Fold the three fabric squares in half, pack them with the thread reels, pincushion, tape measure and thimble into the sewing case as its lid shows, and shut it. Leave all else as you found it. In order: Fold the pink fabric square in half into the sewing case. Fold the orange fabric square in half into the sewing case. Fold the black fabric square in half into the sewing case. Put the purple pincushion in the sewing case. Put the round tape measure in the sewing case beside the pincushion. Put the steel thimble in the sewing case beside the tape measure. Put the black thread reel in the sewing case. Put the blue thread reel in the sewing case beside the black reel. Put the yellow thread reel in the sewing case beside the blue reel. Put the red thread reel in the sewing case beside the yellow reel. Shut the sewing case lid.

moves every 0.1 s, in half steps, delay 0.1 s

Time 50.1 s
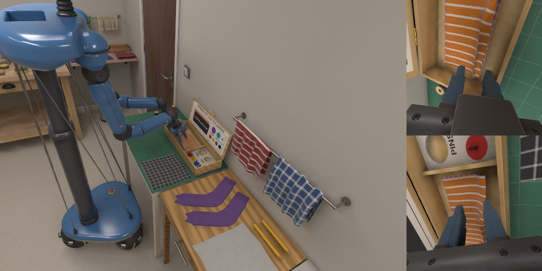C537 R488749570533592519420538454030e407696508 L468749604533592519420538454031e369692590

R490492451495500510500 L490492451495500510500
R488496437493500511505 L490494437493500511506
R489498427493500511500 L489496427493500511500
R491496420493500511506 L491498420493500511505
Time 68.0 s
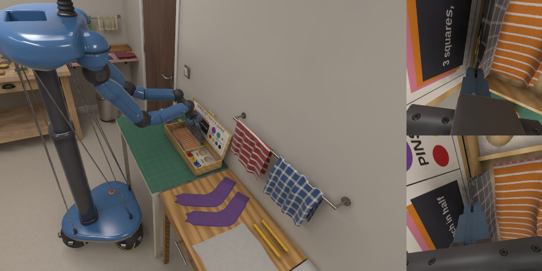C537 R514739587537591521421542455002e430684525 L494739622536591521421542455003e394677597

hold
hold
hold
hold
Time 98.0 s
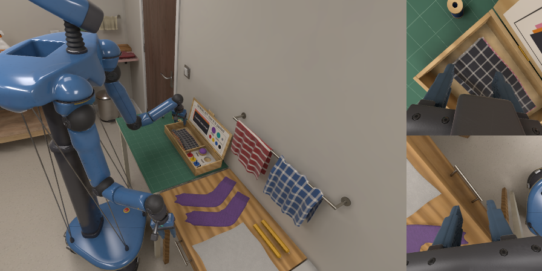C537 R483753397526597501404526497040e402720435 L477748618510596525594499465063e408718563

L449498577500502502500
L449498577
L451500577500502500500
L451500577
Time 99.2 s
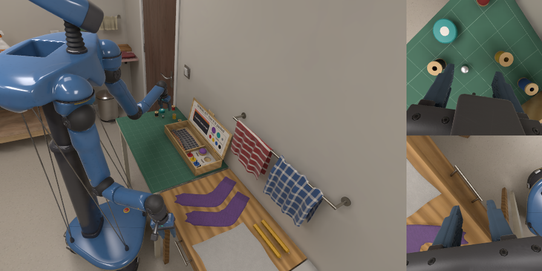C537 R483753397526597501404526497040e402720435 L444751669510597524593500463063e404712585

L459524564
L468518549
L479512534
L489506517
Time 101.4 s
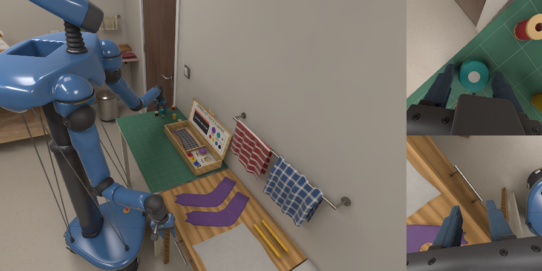C537 R483753397526597501404526497040e402720435 L435769687510597524593500463063e403705598

hold
L500498500500500500494
hold
L500500500500500500494
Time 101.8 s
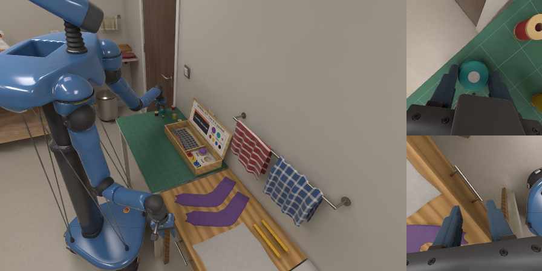C537 R483753397526597501404526497040e402720435 L435769687510597524593500463051e403705598

hold
L500500500500500500494
hold
L498500500500500500494
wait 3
L500480498
L502458498
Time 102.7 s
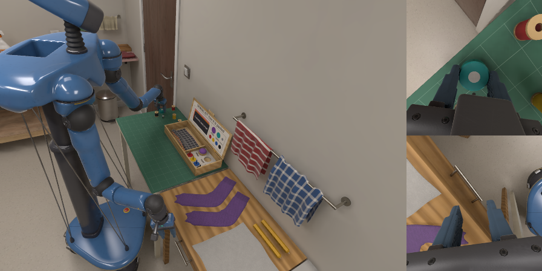C537 R483753397526597501404526497040e402720435 L435769688510597524593500463047e403705598

L504442496
L505434490
L515434471
L530442451
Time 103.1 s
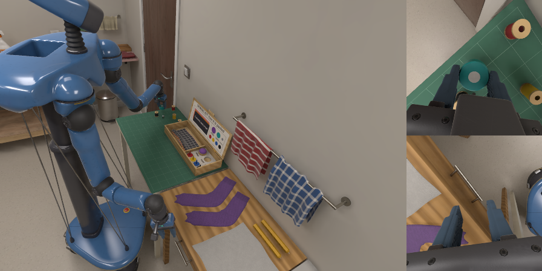C537 R483753397526597501404526497040e402720435 L436757686510597524593500463047e403706597

L540458432
L545472422
L545488424
L544496428
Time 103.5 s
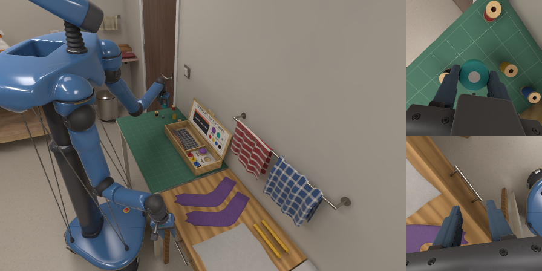C537 R483753397526597501404526497040e402720435 L444747672510596525593500463047e405711588

L546500428
L546502426
L546502426
L548500426
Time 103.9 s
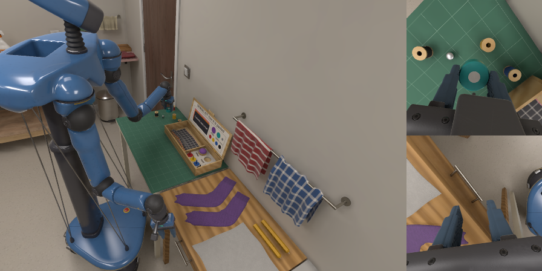C537 R483753397526597501404526497040e402720435 L454747656509596525593500463047e406714579

L550500425
L550500425
L550500425
L550500425
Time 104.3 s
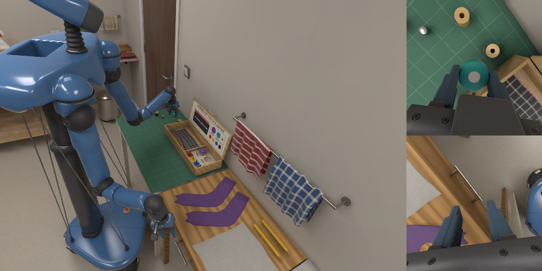C537 R483753397526597501404526497040e402720435 L465747639509596525593500463047e407716571

L551500423
L551500423
L551498423
L553498423
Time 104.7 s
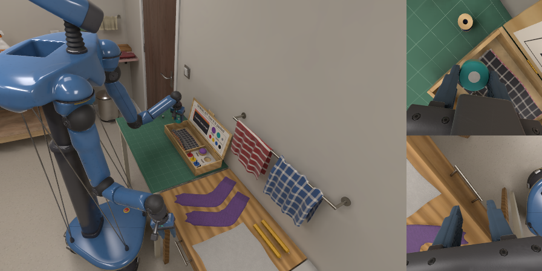C537 R483753397526597501404526497040e402720435 L476747622509596525593500463047e409717565

L554500425
L551500423
L551500423
L551500423
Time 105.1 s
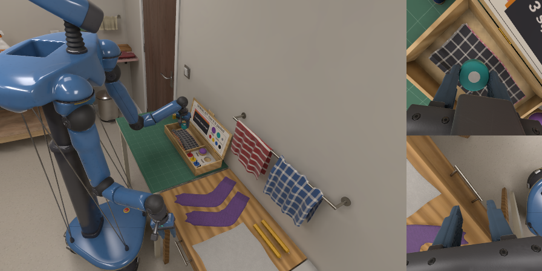C537 R483753397526597501404526497040e402720435 L488747605509596525593500463047e414716561

L551500423
L551498423
L551498423
L552500425
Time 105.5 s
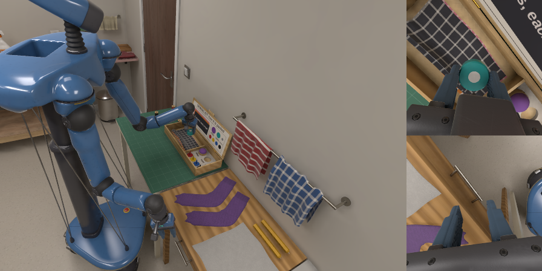C537 R483753397526597501404526497040e402720435 L498747590509596525593500463047e420714557

L552500425
L549498423
L547498424
L546500426
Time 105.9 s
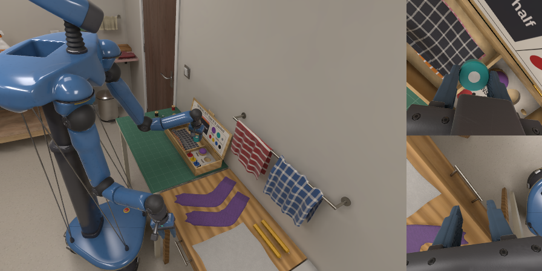C537 R483753397526597501404526497040e402720435 L511747571509596525593500463047e429711552

L546506426
L546512428
L542518432
L537524439
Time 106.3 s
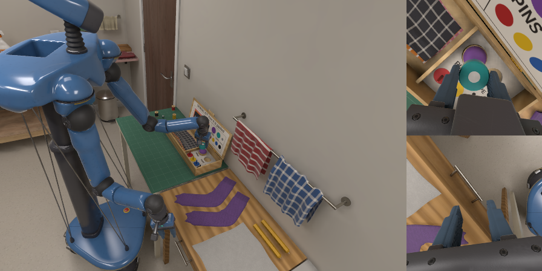C537 R483753397526597501404526497040e402720435 L522749554509596525593500463047e438705546

L530520451
L521514464
L510508481
hold
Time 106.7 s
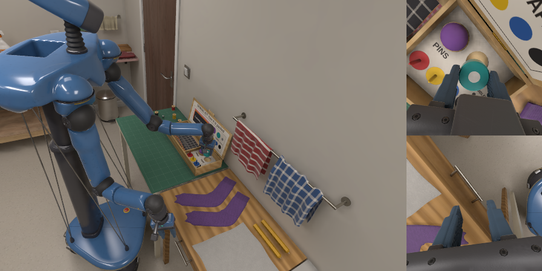C537 R483753397526597501404526497040e402720435 L529753543509596525593500463047e444700541

hold
hold
hold
hold
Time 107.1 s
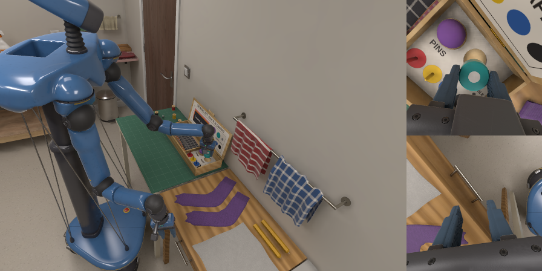C537 R483753397526597501404526497040e402720435 L529754543510597524593500463047e445700540

L502502502
L505508506
L505514512
L505518514
L507520509
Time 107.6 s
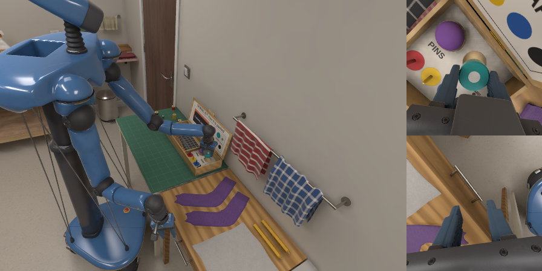C537 R483753397526597501404526497040e402720435 L530756544509597524593500463047e445699541

L505520506
L502522502
L500522500
L500518500
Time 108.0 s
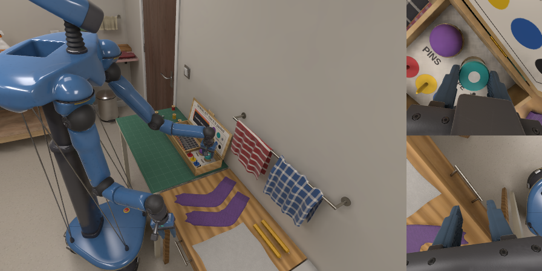C537 R483753397526597501404526497040e402720435 L531761545510597524593500463047e446698541

L500512500
L498506500
hold
hold
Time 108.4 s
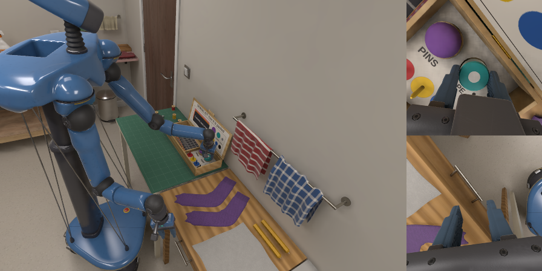C537 R483753397526597501404526497040e402720435 L531764545510597524593500463047e447698541

hold
L500500500
L500504500
L500506500
L500508500
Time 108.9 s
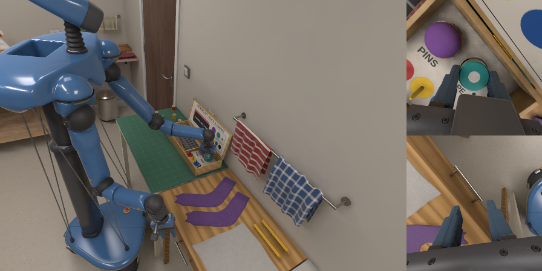C537 R483753397526597501404526497040e402720435 L531764545510597524593500463047e447698541

L500508500
L500508500
L500506500
L500504500
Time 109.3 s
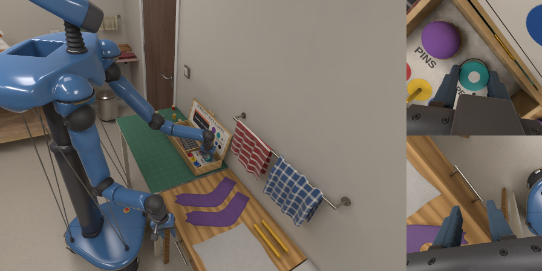C537 R483753397526597501404526497040e402720435 L531766545510597524593500463047e447698541

hold
L498500500
hold
hold
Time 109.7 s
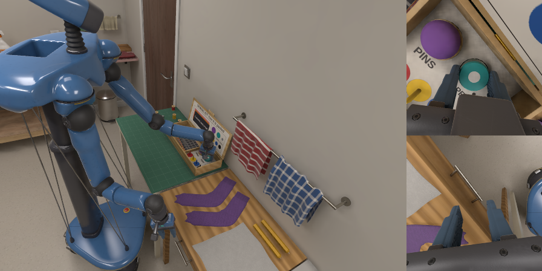C537 R483753397526597501404526497040e402720435 L531767545510597524593500463047e447698541

L500500500500500500510
L500500500500500500506
hold
hold
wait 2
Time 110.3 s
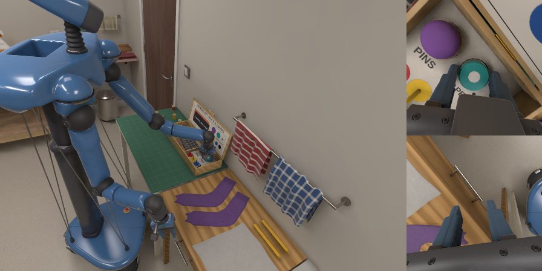C537 R483753397526597501404526497040e402720435 L531767545510597524593500463053e447698541

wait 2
L500480498
L500458498
L496444498500502500500
L486436503500506500496
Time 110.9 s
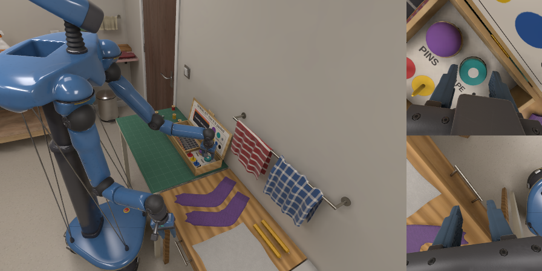C537 R483753397526597501404526497040e402720435 L531761545510597524593500463053e446698541

L466434523502512500500
L448442545502516500494
L443464557502518500500
L445486561502520500500
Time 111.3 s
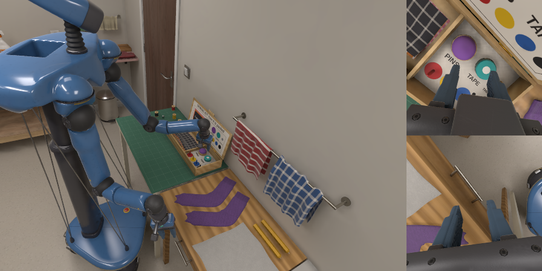C537 R483753397526597501404526497040e402720435 L523747551513596524589499454047e438705544

L447496563502522500500
L450500565502522500500
L452500567502522498500
L450500569502522498497
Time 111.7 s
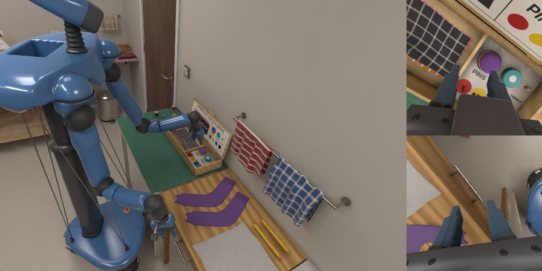C537 R483753397526597501404526497040e402720435 L511746565518596522580499440047e426712550

L448500571502522500500
L448500575502522500500
L448498575502522498500
L449498577502522498500
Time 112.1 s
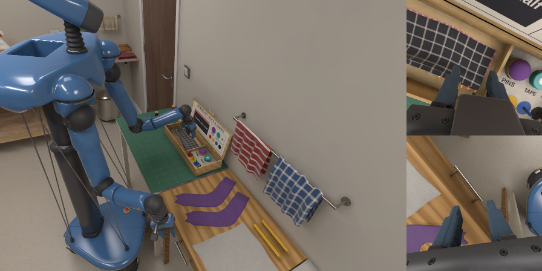C537 R483753397526597501404526497040e402720435 L500746582523595519568499427044e414717554

L449500577502522500500
L447500577502524500497
L447500579502524500500
L447500579502522500500
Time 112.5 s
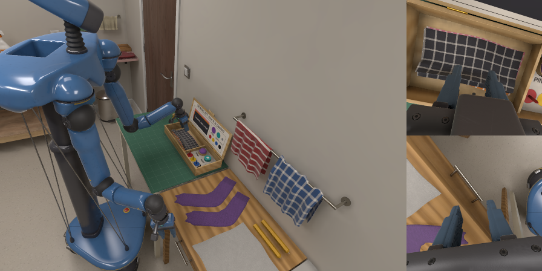C537 R483753397526597501404526497040e402720435 L488746599527595516553499415041e405719558

L447500579502522498500
L449500579502522498497
L449498577502522500500
L447498577502522500500
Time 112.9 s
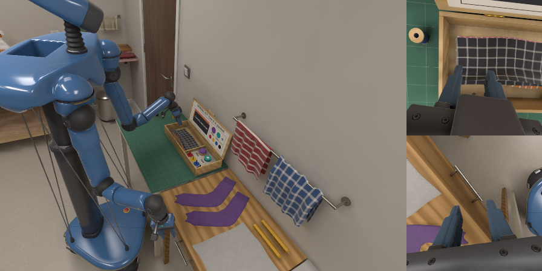C537 R483753397526597501404526497040e402720435 L476746616531594511538499407038e401719561

L446500575502522500500
L446500573502524500500
L448500573502522498500
L448500571502520498497
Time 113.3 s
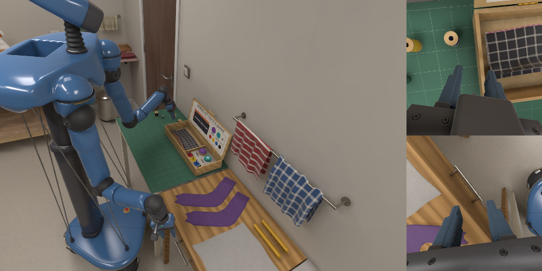C537 R483753397526597501404526497040e402720435 L465746631533594507523499403038e400718568

L448508567502516500500
L448516567502512502500
L448524567500510502500
L448532565500510500500
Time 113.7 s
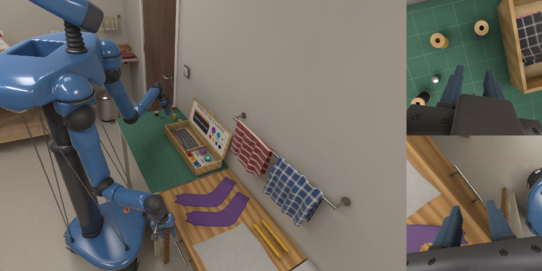C537 R483753397526597501404526497040e402720435 L452749648534594503509500400035e400716576

L449536561502510500500
L455534556502508500500
L464528543500506500500
L475520530500504502500
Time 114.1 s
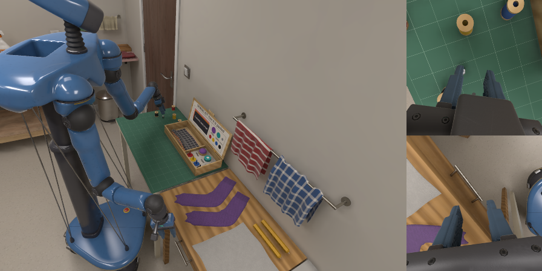C537 R483753397526597501404526497040e402720435 L442757661535594500502500400035e398713585

L487510515
L496502504
hold
hold
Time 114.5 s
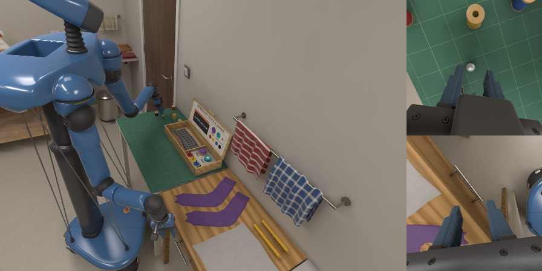C537 R483753397526597501404526497040e402720435 L439759664534594500501500400035e397712588

L500506500
L502516502
L502526504
L504532504
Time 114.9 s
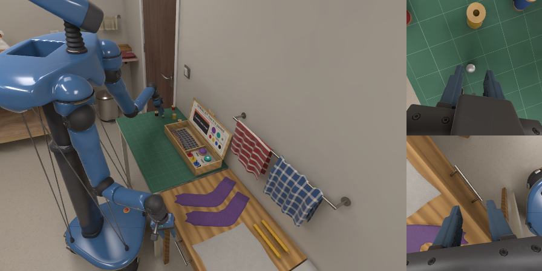C537 R483753397526597501404526497040e402720435 L440761664534594500501500400035e397712588

L504534504
L504534504
L502526504
L502518504
